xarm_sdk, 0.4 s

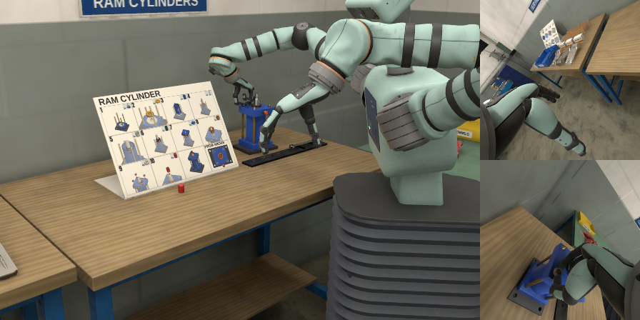R 483 -486 156, 1 0 -100, -86 -52 0, 3, tips 13 27 90, 15 48 91, 6 37 55. L 328 438 308, 0 0 -100, -94 -35 0, 81, tips 13 10 103, 18 -89 104, 3 -90 105. Base. Camera 346 1295 576, 8 -94 -33, -100 -9 1
right.set_servo_cartesian([482.9, -485.9, 156.4, -179.7, -0.1, -59.0])
right.set_gripper_position(27)
right.move_thumb(12.9, 27.3, 90.1)
right.move_index(15.3, 48.1, 91.4)
right.move_middle(5.7, 36.9, 55.4)
left.set_servo_cartesian([328.4, 437.7, 307.8, -179.9, 0.0, -69.7])
left.set_gripper_position(850)
left.move_thumb(12.7, 10.3, 103.3)
left.move_index(17.8, -89.0, 104.3)
left.move_middle(3.4, -89.5, 105.2)
base.move(0.0, 0.0, 0.0)

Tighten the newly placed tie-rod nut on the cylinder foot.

right.set_servo_cartesian([484.4, -487.5, 156.2, -179.8, -0.1, -71.9])
right.set_gripper_position(21)
right.move_thumb(15.2, 28.1, 90.1)
right.move_index(15.2, 48.0, 91.0)
right.move_middle(5.7, 36.9, 57.1)
left.set_servo_cartesian([328.3, 436.5, 308.3, -179.9, 0.0, -69.7])
base.move(0.1, -0.1, 0.0)
